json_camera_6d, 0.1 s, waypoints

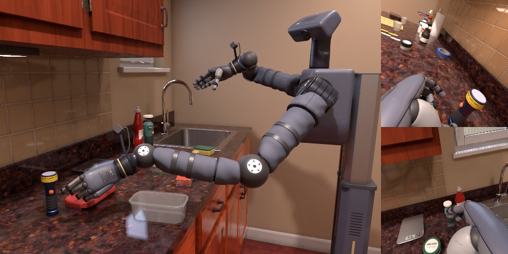R 62 -179 1274, -59 75 -29, -66 -24 71, 96, tips 15 -12 123, 21 106 124, 4 106 125, -13 107 122, -28 104 102. L -336 170 829, -83 41 37, 32 -18 93, 33, tips 15 -14 125, 15 -80 125, 7 -43 74, -10 -40 66, -21 -39 60. Camera 1329, 0 -98 -19
{"right": {"position": [0.062, -0.179, 1.274], "rotation": [-0.461, -0.615, -0.639, -0.660, -0.244, 0.710], "gripper": 0.096, "thumb": [0.015, -0.012, 0.123], "index": [0.021, 0.106, 0.124], "middle": [0.004, 0.106, 0.125], "ring": [-0.013, 0.107, 0.122], "little": [-0.028, 0.104, 0.102]}, "left": {"position": [-0.336, 0.170, 0.829], "rotation": [-0.447, -0.894, -0.015, 0.323, -0.177, 0.930], "gripper": 0.033, "thumb": [0.015, -0.014, 0.125], "index": [0.015, -0.080, 0.125], "middle": [0.007, -0.043, 0.074], "ring": [-0.010, -0.040, 0.066], "little": [-0.021, -0.039, 0.060]}}

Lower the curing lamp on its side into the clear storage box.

{"right": {"position": [0.063, -0.180, 1.274], "rotation": [-0.461, -0.615, -0.640, -0.661, -0.244, 0.710], "gripper": 0.096, "thumb": [0.015, -0.012, 0.123], "index": [0.021, 0.106, 0.124], "middle": [0.004, 0.106, 0.125], "ring": [-0.013, 0.107, 0.122], "little": [-0.028, 0.104, 0.102]}, "left": {"position": [-0.342, 0.174, 0.830], "rotation": [-0.447, -0.894, -0.015, 0.323, -0.177, 0.930], "gripper": 0.031, "thumb": [0.015, -0.017, 0.125], "index": [0.015, -0.079, 0.126], "middle": [0.006, -0.043, 0.073], "ring": [-0.009, -0.040, 0.066], "little": [-0.021, -0.039, 0.060]}}
